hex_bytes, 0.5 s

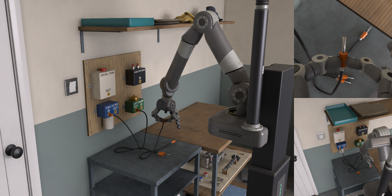R 93 623 1768, -10 91 39, 99 11 -2, 7, tips 0 -16 157, 30 94 176, 0 15 160, -30 95 177. Camera 1600, 0 26 97, 100 1 0

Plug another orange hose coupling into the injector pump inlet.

70241F674AA070C435FFF800800800800800800800800800800800800
